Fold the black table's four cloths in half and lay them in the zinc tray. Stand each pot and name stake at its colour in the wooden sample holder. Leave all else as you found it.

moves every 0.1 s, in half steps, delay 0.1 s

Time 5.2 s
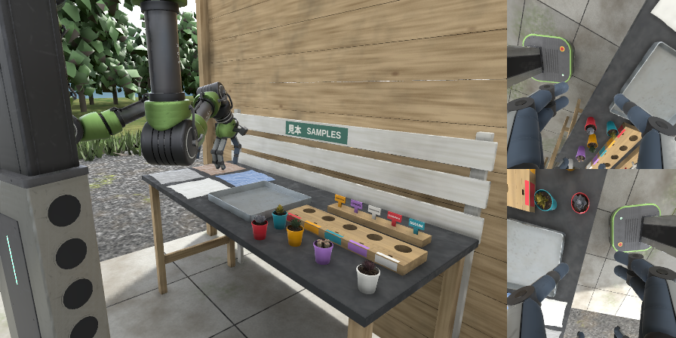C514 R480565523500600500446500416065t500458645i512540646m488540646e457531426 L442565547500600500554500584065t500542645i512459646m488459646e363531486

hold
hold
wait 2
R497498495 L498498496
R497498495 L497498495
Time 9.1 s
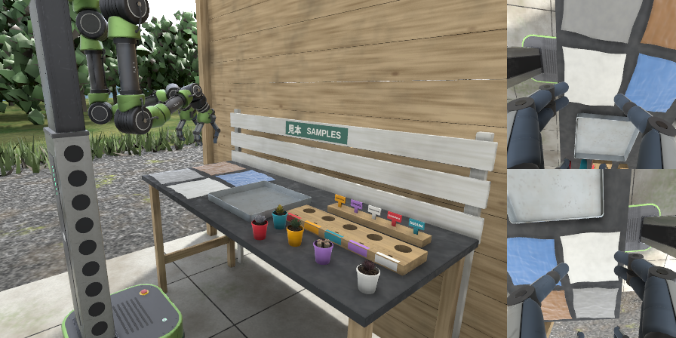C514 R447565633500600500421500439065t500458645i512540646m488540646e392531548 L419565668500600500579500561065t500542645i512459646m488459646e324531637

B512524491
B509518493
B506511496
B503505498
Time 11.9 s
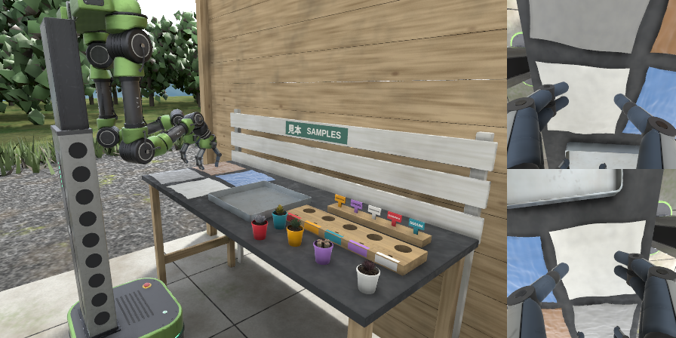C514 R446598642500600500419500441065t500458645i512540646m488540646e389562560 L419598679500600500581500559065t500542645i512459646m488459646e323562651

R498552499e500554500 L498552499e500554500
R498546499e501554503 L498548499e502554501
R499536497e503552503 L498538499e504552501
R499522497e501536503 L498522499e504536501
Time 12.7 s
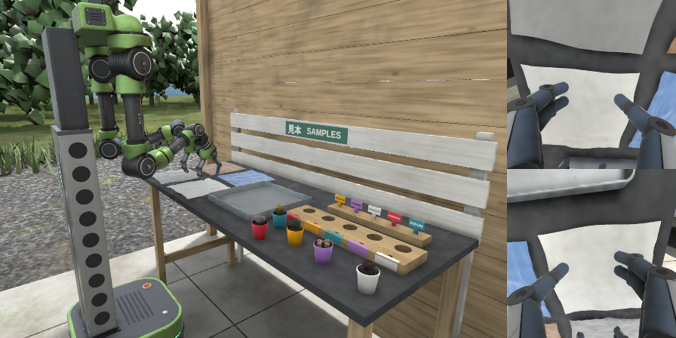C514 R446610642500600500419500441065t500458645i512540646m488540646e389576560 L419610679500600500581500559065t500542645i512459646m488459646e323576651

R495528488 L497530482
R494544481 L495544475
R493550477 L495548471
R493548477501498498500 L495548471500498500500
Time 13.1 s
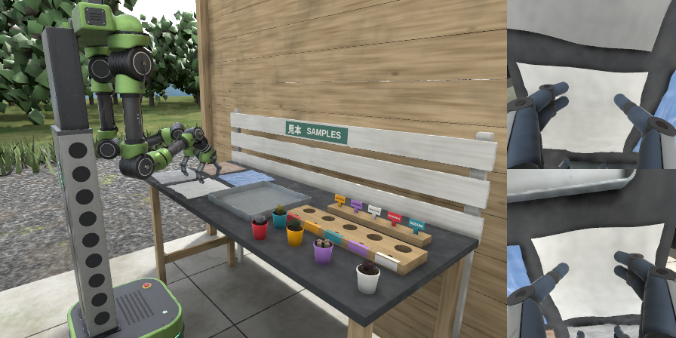C514 R445615640500600500419500441065t500458645i512540646m488540646e388576558 L419615676500600500581500559065t500542645i512459646m488459646e322576651

R492544479 L494544473
R496528486 L495530482
R496514492
hold
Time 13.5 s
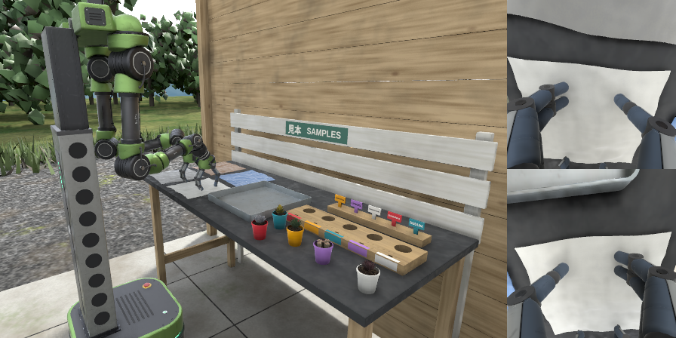C514 R444622637500600500420500441065t500458645i512540646m488540646e385576554 L418622672500600500580500560065t500542645i512459646m488459646e319576651

hold
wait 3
R498502499 L498502499
R500508500 L500508500
R500514500 L498516499
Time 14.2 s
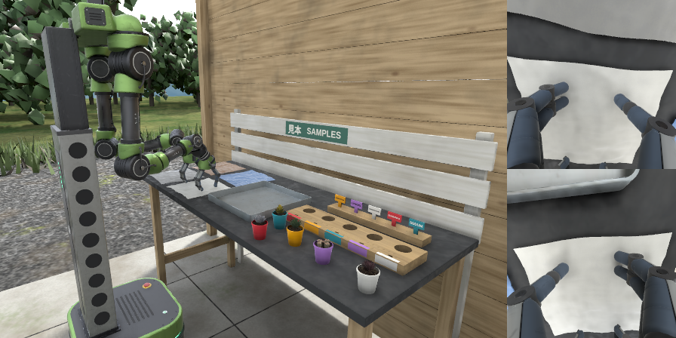C514 R444622637500600500420500441065t500458645i512540646m488540646e385575553 L418622672500600500580500560065t500542645i512459646m488459646e319576651

R500518500 L498518499
R498518499 L498518499
R498514499 L498518499
R498510499 L498516499
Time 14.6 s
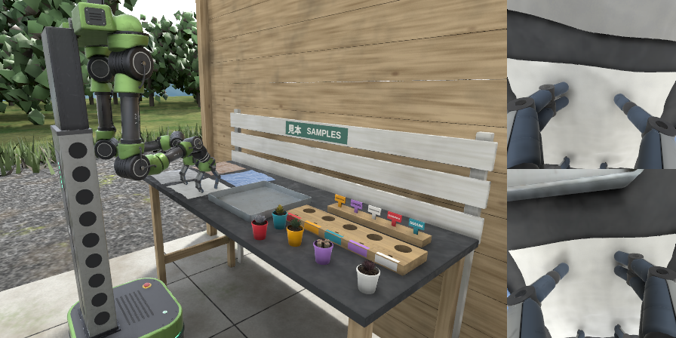C514 R444625637500600500420500441065t500458645i512540646m488540646e385575553 L418625672500600500580500559065t500542645i512459646m488459646e319576651

R498508499 L498512499
R498506499 L500508500
R498506499 L498508499
R498506499
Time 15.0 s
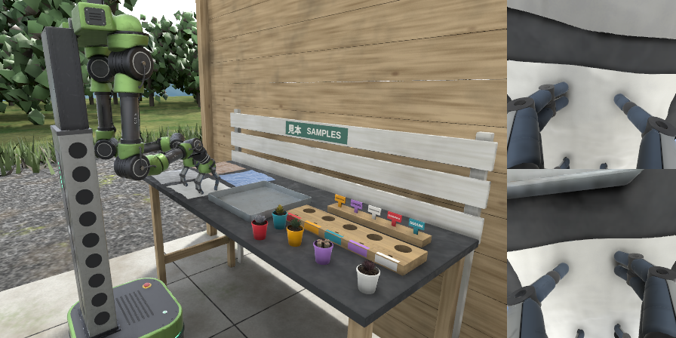C514 R444626637500600500420500441065t500458645i512540646m488540646e385575553 L418627672500600500580500559066t500542645i512459646m488459646e319576651

R498508499 L498506499
hold
R499506497i500501501 L498504499i500500501
Rm500501501 Lt500501501m500500501
R499504497
Rt500504500i500497500m500497500 Lt500496500i500503500m500503500
Rt500509500i500493500m500493500 Lt500489498i500508499m500508499
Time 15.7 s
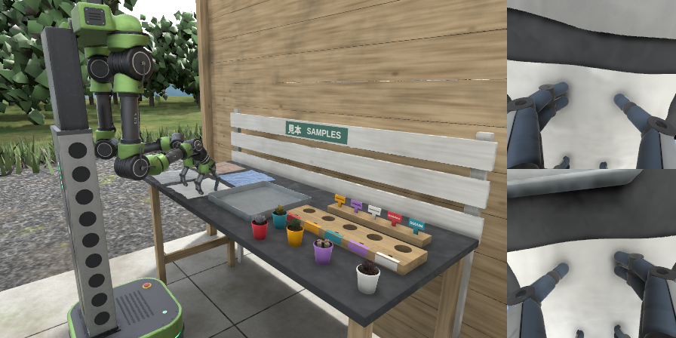C514 R444627637500600500420500440065t500458645i512540646m488540647e385575554 L418627672500600500580500560065t500542646i512459647m488459647e319576651

Rt500515498i500489499m500489499 Lt500482496i500514498m500514498
R500504500i500489499m500489499 Lt500484497i500515498m500515498
Rt500496501i500498500m500498500 L502504501i500513499
Ri500501501 Lt500511503i500495502m500496502
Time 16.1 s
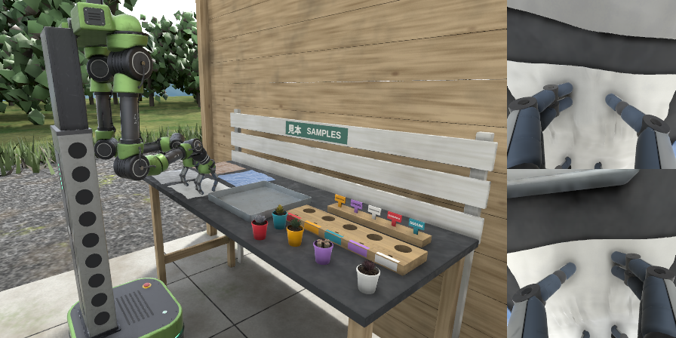C514 R444627637500600500420500441047t500471644i512535646m488535646e385576553 L418627672499600500580501560041t500526643i512468645m488467645e319576651

R500500500500500500500i500502501m500502501 L500500500500500500500i500490502m500493502
Rm500502501 Li500489502m500492502
Lt500506500i500490501m500492501
Lt500505500i500492501m500493501
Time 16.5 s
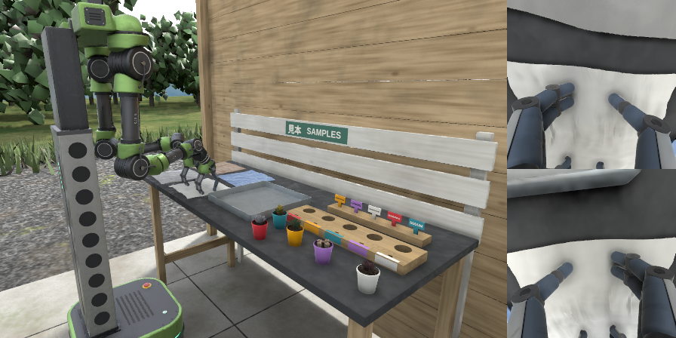C514 R444627637499600500420499441055t500464645i512536646m488536647e385576554 L418627672499600500580501560050t500534645i512466646m488467646e319576651

Li500493501m500493501
Rt500497500
hold
R498504499m500502500 Lt500499500
L496506499i500495500m500495500
Rt500498500
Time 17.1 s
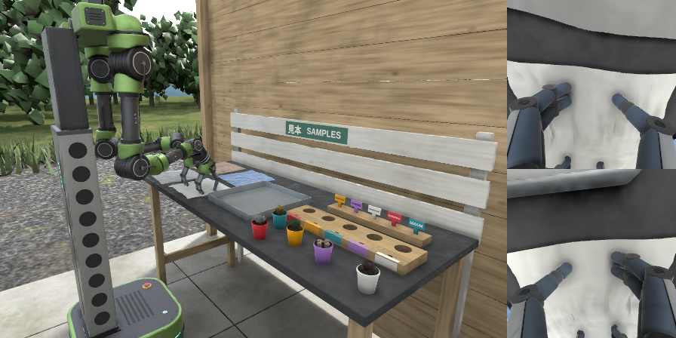C514 R444627637500600500420499441056t500463645i512536647m488536647e385575553 L418627672499600500580501560058t500538645i512463647m488463647e319576651

Rt500504500i500497500m500497500 Li500499500m500500499
Rt500515497i500489498m500489498 Lt500487498i500510499m500510499
R499506497t500524493i500481496m500482496 Lt500475494i500520496m500520496
Rt500525492i500479495m500480495 Lt500467489i500527493m500526493
R500502500t500493503i500501502m500504502 L498504499t500475491i500527494m500523494
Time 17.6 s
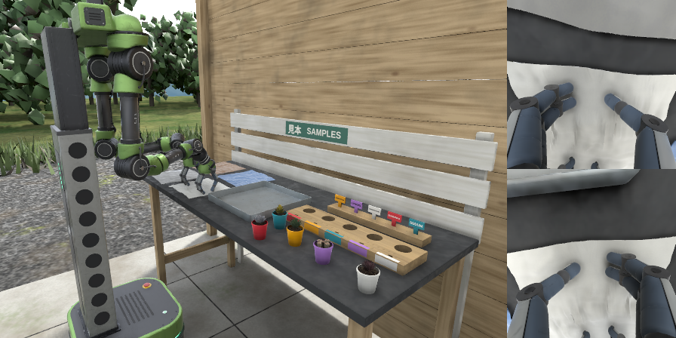C514 R444627637499600500420499441028t500480641i512526644m488523644e385576553 L418627672499600500580501560030t500521642i512472645m488475645e319576651

L500500500t500516505i500491503m500489503
Ri500511503
Rt500492502i500510502m500509502
Rt500493501i500509502m500508502 Li500488502m500489502
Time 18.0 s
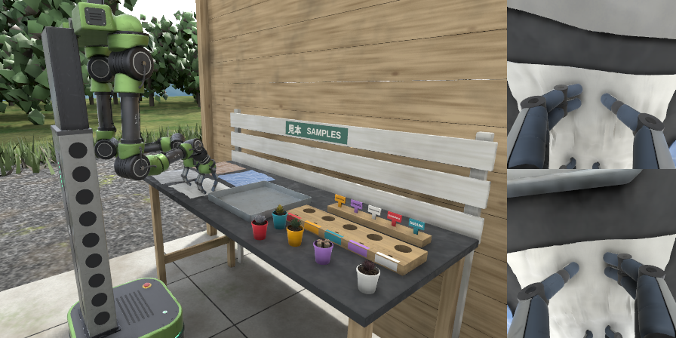C514 R444627637500600500420500441036t500473645i512526646m488526646e385575554 L418627672499600500580501560032t500525644i512476645m488475645e319576651

Rt500493500i500508501m500508501 Lt500506502i500491502m500493502
Rt500493501i500508501m500508501 Lt500503501i500492502
Li500492502m500493502
Ri500507501
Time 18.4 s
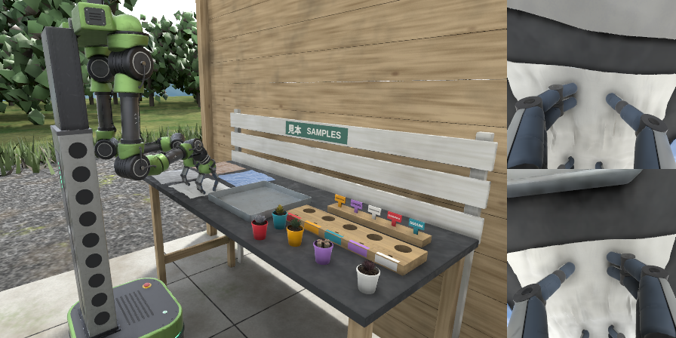C514 R444627637500600500420500441046t500467646i512530646m488530646e385575554 L418627672499600500580501560041t500530645i512471646m488471646e319576651

R495506496t500499500m500506501 Lt500504500i500492501m500493501
Lt500505501
Rt500504500i500499501m500499501 Lt500499501i500500501m500500501
Rt500505500i500496500m500496500 Lt500491498i500507499m500506499
R497504497t500505500i500496500m500495500 Lt500480493i500516496m500515496
Rt500506498i500495499m500495499 L496506499t500474490i500522494m500521494
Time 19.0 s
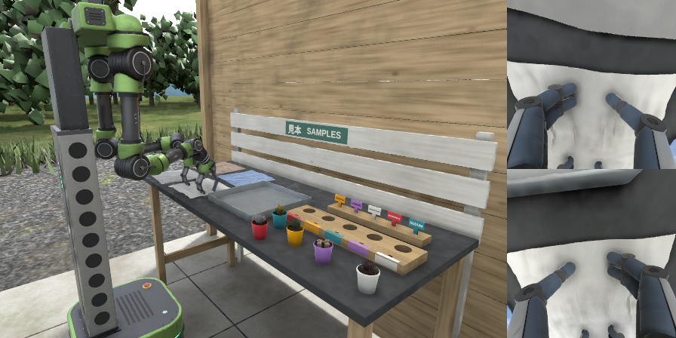C514 R444627637500600500420499441044t500469646i512530646m488530647e385575554 L418627672499600500580501560039t500528645i512471646m488472646e319576651

Rt500518495i500486497m500486497 Lt500484494i500516496m500515496
Rt500527489i500478493m500478493 Lt500496501i500506500m500506500
R501504498t500521492i500482495m500481495 Lt500524509i500485505m500485505
R498498499t500509498i500491498m500490498 Lt500529509i500482505
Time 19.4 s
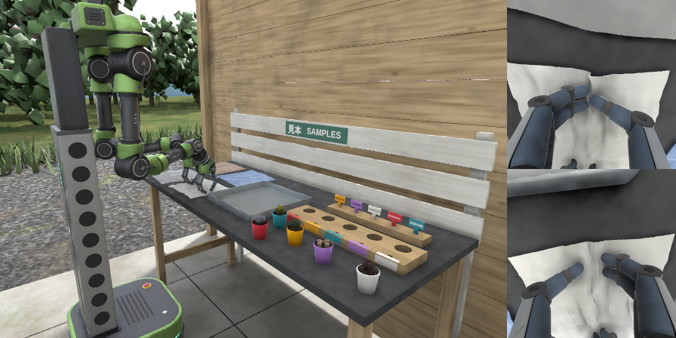C514 R444627637499600500420499441015t500485641i512518644m488518644e385576553 L418628672499600500580501560000t500506638i512489642m488490642e319576651

Ri500496501m500496501 Lt500523505m500486503
Rt500502502m500496501 Lt500516503i500488502m500490502
R500500500t500504500i500494499m500495499 Li500491501m500492501
Rt500505499m500494498 Lt500512502i500492501
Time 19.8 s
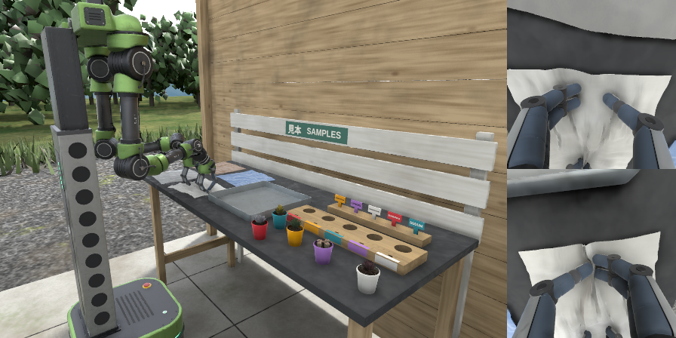C514 R444627637500600500420500441000t500493639i512510643m488510643e385575553 L418627672500600500580500560032t500525645i512476646m488476646e319576651

Rt500505499i500493498m500493498 Li500493501m500494501
Rt500500501i500497500m500497500
Rt500497503i500499501m500499501
R498504499t500496503i500500501m500500501 L501504503t500512501i500496501
R498506499i500501501m500501501 Li500497501m500497501
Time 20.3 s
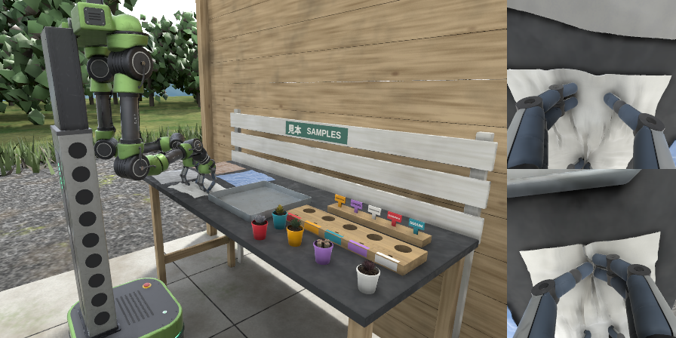C514 R444627637500600500420500441000t500493641i512509644m488509645e385575553 L418627672500600500580500560037t500527645i512472646m488473646e319576651

Rt500498502 Lt500501501i500501501m500502501
R500504500t500498501i500502501m500502501 Lt500490500i500511500m500511500
Rt500496501i500504501m500503501 Lt500488500i500512500m500512500
R500506500t500495502i500505502m500504502 L498506499t500488499i500513499m500513499
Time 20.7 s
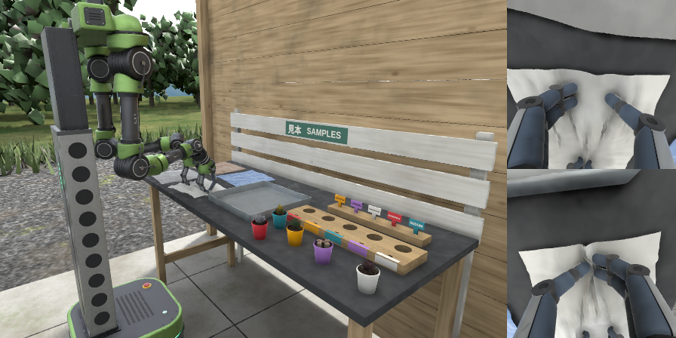C514 R444627637500600500420500441003t500490644i512509645m488510645e385575553 L418627672500600500580500560037t500527646i512473647m488473647e319576651

Rm500504502 Lt500492497i500505498m500506498
Rt500495502i500505502m500505502 Lt500480492i500513495m500514495
Rt500494502i500505502m500505502 Lt500471485i500520491m500521490
R498504499i500506502m500506502 Lt500474486i500520491m500521490
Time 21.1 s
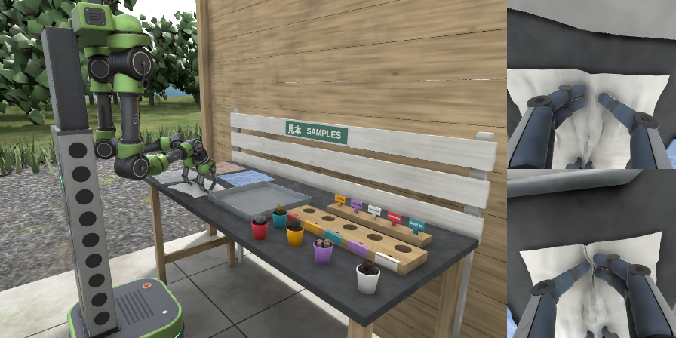C514 R444627637500600500420500441005t500488644i512511645m488511645e385575553 L418627672500600500580500560012t500515643i512486645m488486645e319576651

Rt500493502 L500502500t500484492i500514494m500514494
Rt500493502i500507503m500507502 L500502500t500490496i500510497m500510497
Ri500507503m500506503 L500504500t500492498i500507498m500508498
R497506497t500494502m500506503 L498506499t500494498i500506498m500506498
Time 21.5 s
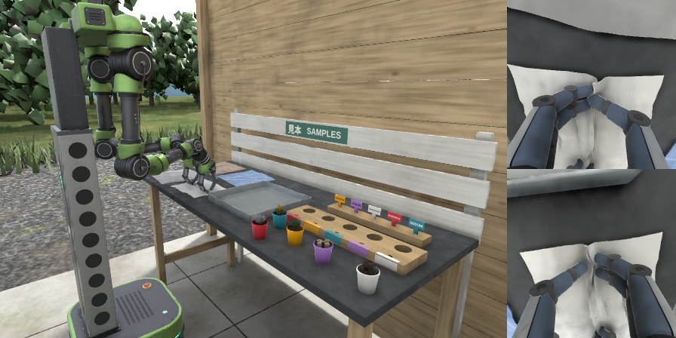C514 R444627637500600500420500441009t500486645i512512646m488512646e385576554 L418628672499600500580501560000t500504639i512492643m488493643e319576651

R497506497 Lt500498500i500504499m500504499
R497506497i500507502m500506502 Lt500501501i500501500m500502500
Rt500501500i500502501m500502501 L498506499
Rt500506498i500497499m500496499 Lt500498500i500503500m500503499
Rt500512495i500491497m500491497 L498504499
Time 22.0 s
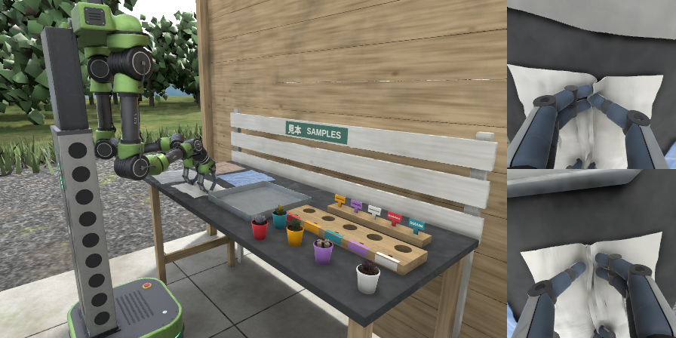C514 R444627637500600500420500441012t500484646i512513646m488513647e385575554 L418627672499600500580500560000t500505641i512492644m488493644e319576651

Rt500517492i500488495m500488495
Rt500515493i500487495m500487495 Lt500495499i500505499m500505499
Rt500515492i500487494m500485494 Lt500488494i500510496m500511496
Rm500486494 L498506499
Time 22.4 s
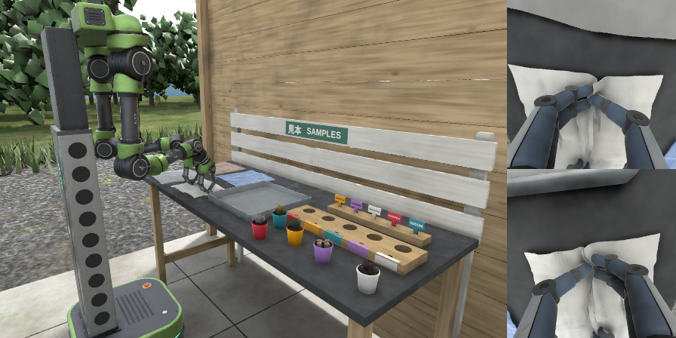C514 R444627637499600500420499441000t500493642i512507644m488508644e385576553 L418627672499600500580500560000t500505642i512493644m488493644e319576651

hold
R500504500t500514493i500488495 Lt500490495i500509496m500509496
Rt500513493 Lt500491496i500508497
Rm500488494 Lm500508497
Rt500513494i500489495m500488495 L498504499t500492496i500507497
R500506500t500516492i500486494m500485494 Lt500489494i500510496m500510495
Rt500520488i500483491m500482491 L498506499t500481488i500517492m500517491
R500504500t500521487i500482491m500481490 Lt500480488m500518491
Lt500480487i500518491
hold
hold
R500506500
Lt500480488
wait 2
R502496501 L500496500
R502488501 L500486500
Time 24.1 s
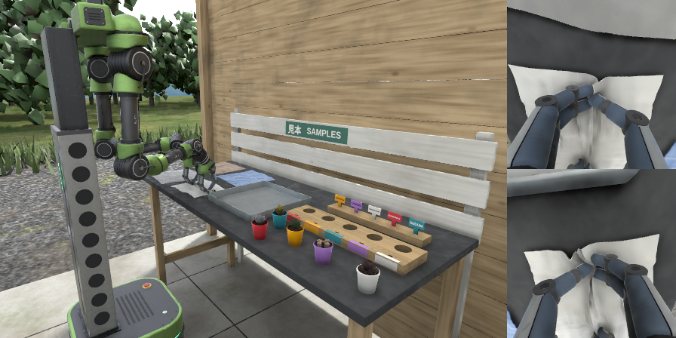C514 R444627637500600500420500440000t500494642i512507644m488507644e385575553 L418627672499600500580501560000t500504641i512493644m488494644e319576651

R502476501 L500476500
R501468498i500482491 L500468500
R499462497 L498464499
R499462497 L498462499
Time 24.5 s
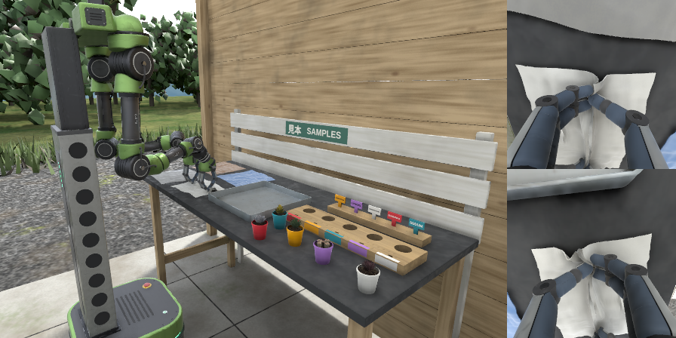C514 R444624637500600500420500441000t500494642i512507644m488507644e385576554 L418624672499600500580501560000t500504641i512494644m488494644e319576651

R501460498 L497460501
R502460501 L501460503
R504458501 L503458503
R503456503 L503456503
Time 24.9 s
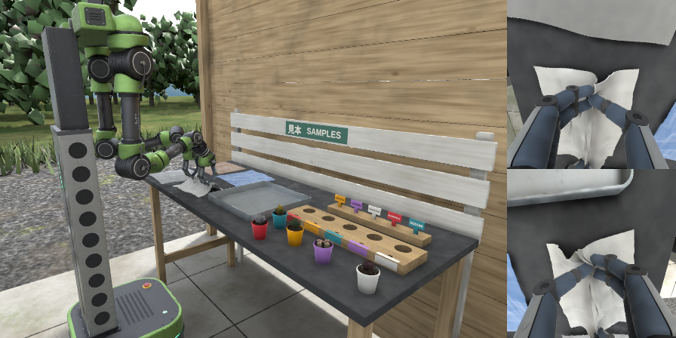C514 R444617637500600500420500441000t500494642i512507644m488507644e385576554 L418617673500600500580500560000t500504641i512494644m488494644e320576651

R504454501 L503454503
R504454501 L503454503
R504454501 L503454503
R505454504 L503454503
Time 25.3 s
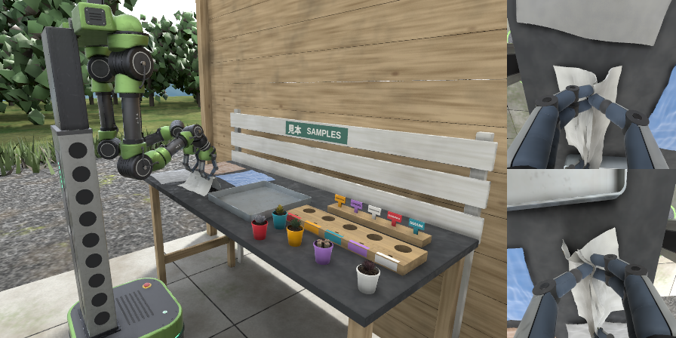C514 R445610637500600500420500441000t500494642i512507644m488507644e387576556 L419609673499600500580501560000t500504641i512494644m488494644e322576651

R505452504 L503452503
R505452504 L505452504
R503452503 L505452504
R503454503 L503454503
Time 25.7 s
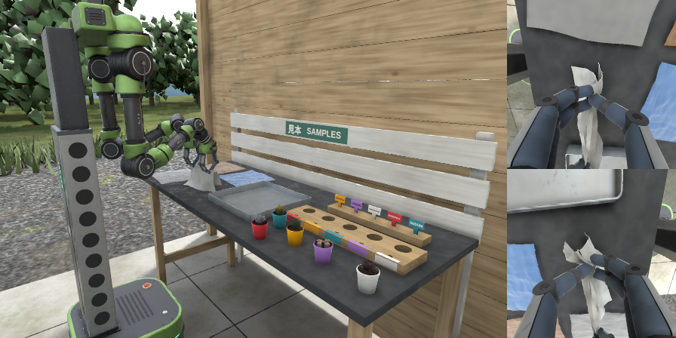C514 R446602638500600500420500441000t500494642i512507644m488507644e389576559 L420601674499600500580500560000t500504641i512494644m488494644e326576652

R503454503 L503454503
R506454502 L503454503
R506454502 L503456503
R504458501 L503458503
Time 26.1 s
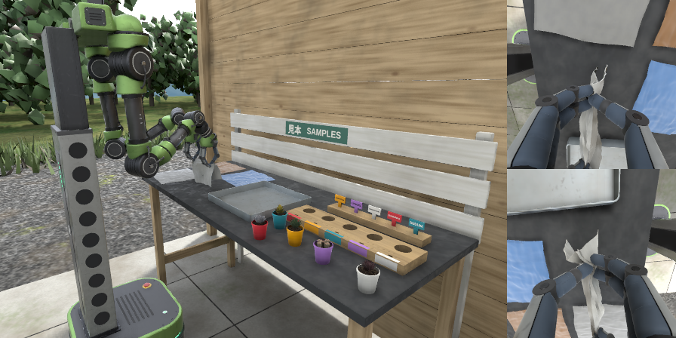C514 R447594639500600500420500441000t500494642i512507644m488507644e391576563 L421594675499600500580501560000t500504641i512494644m488494644e330576652

R503460503 L503460503
R503462503 L503460503
R503462503 L503462503
R502464501 L503464503
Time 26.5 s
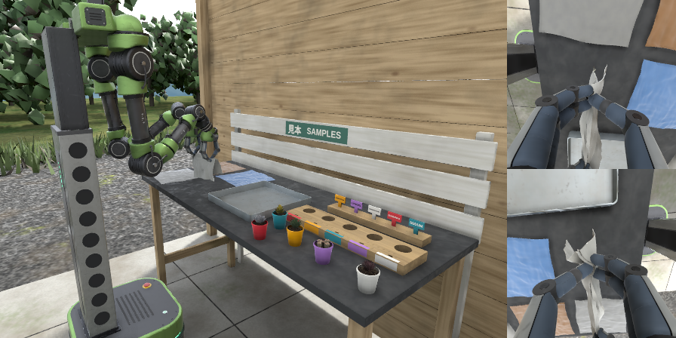C514 R448587640500600500420500441000t500494642i512507644m488507644e393576567 L422587675500600500580500560000t500504641i512494644m488494644e334576653

R502468501 L501468503
R502472501 L501472503
R502480501 L500482500
L498490499
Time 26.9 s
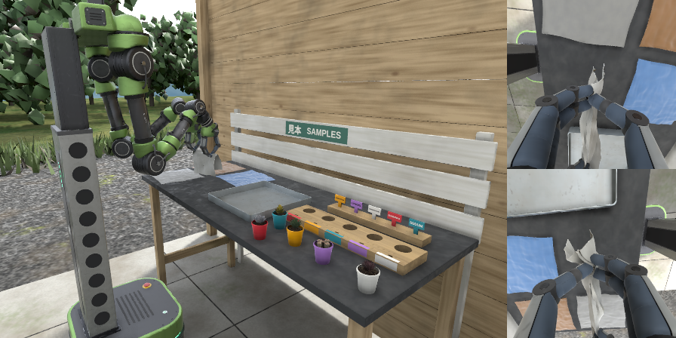C514 R449582640500600500420500441000t500494642i512507644m488507644e396576570 L422582676500600500580500560000t500504641i512494644m488494644e338575654

hold
L498498499
hold
hold
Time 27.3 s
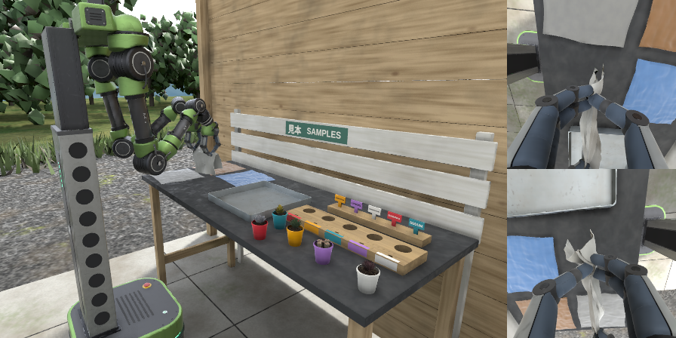C514 R449581640500600500420499441000t500494642i512507644m488507644e396575571 L422581676499600500580501560000t500504641i512494644m488494644e339575654

hold
hold
L500498500
hold
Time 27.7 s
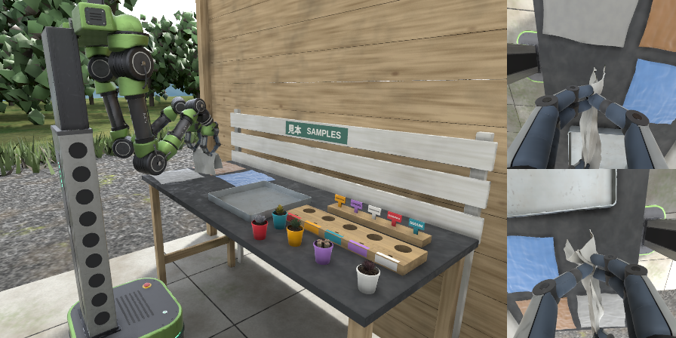C514 R449581640500600500420500441000t500494642i512507644m488507644e396575571 L422581676499600500580501560000t500504641i512494644m488494644e339575654

hold
hold
L498500499
hold
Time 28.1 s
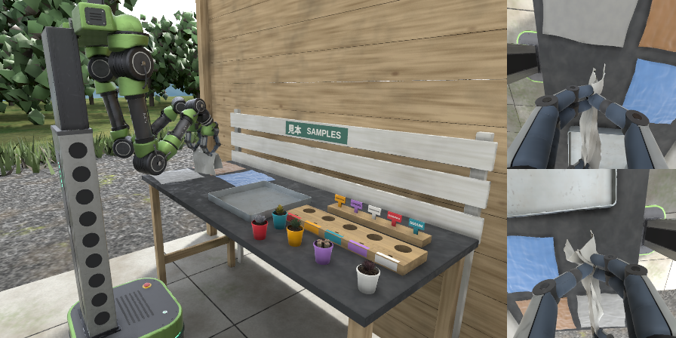C514 R449581640500600500420500441000t500494642i512507644m488507644e396575571 L423581676499600500580501560000t500504641i512494644m488494644e339575654

hold
hold
B500495500
B500486500
R501500498 B500475500
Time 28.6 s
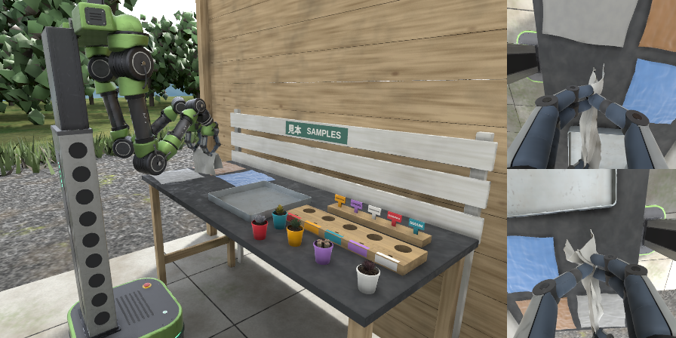C514 R449581640500600500420500441000t500494642i512507644m488507644e397575571 L423581676499600500580501560000t500504641i512494644m488494644e340575653

R504500493 B500464500
B500455501
B501448501
B501442500
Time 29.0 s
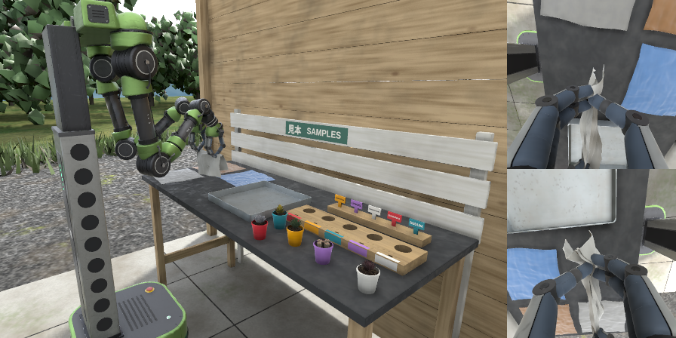C514 R457581629500600499420500440000t500494642i512507644m488507644e405575559 L431581665499600500580501560000t500504641i512494644m488494644e348575642

B501437500
B500434501
L499498497 B500433501
B500433500
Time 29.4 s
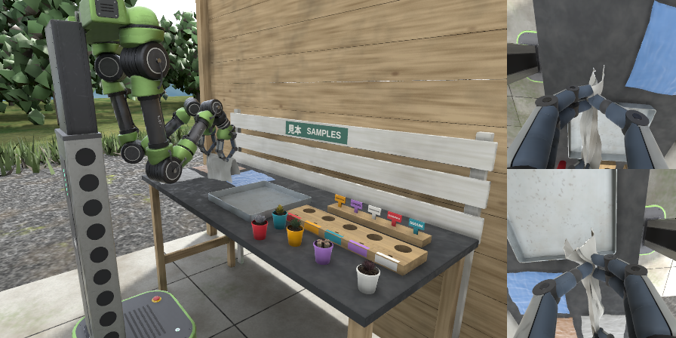C514 R473581608500600500420499440000t500494642i512507644m488507644e421575539 L447581644499600500580501560000t500504641i512494644m488494644e363575621

B501435500
B501438501
B501443501
B500450500
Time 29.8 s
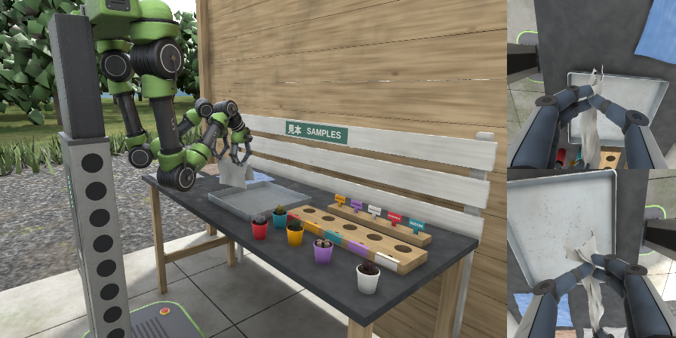C514 R490581585500600500420500440000t500494642i512507644m488507644e437575516 L463581621499600500580501560000t500504641i512494644m488494644e380575599

B500458500
B500467500
B500477500
B500487500
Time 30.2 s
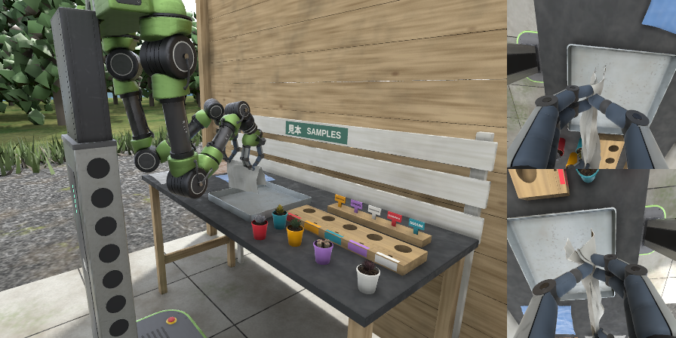C514 R501581570499600500420500440000t500494642i512507644m488507644e448575501 L474581606499600500580501560000t500504641i512494644m488494644e391575584

hold
hold
hold
L498498499501500498500
